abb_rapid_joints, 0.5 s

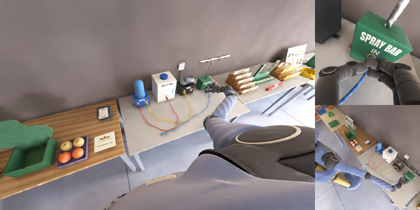R joints 29 27 70 50 -54 -50 50, 783 -952 53, 81 -5 -58, 15 -94 30, 0, tips 0 -10 158, 15 1 157, -15 9 160. Torso joints 876. Base. Head -24 49. Camera 125 -40 889, 60 -26 -76, -41 -91 0
MoveAbsJ [29.3,26.6,69.6,50.5,-53.7,-49.5,49.8], vmax, fine, tool0;
g_MoveTo 0.0;
Set_thumb [0.0,-10.1,158.3];
Set_index [15.2,0.9,156.9];
Set_middle [-15.2,9.3,160.4];
Set_torso [876.3];
Set_base [0.0,0.0,0.0];
Set_head [-23.9,49.0];

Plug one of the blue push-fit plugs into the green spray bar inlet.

MoveAbsJ [29.1,26.4,70.1,51.3,-54.5,-49.8,50.4], vmax, fine, tool0;
Set_thumb [0.0,2.9,150.3];
Set_index [15.2,-4.1,153.9];
Set_middle [-15.2,-4.4,153.9];
Set_base [0.0,0.1,0.0];
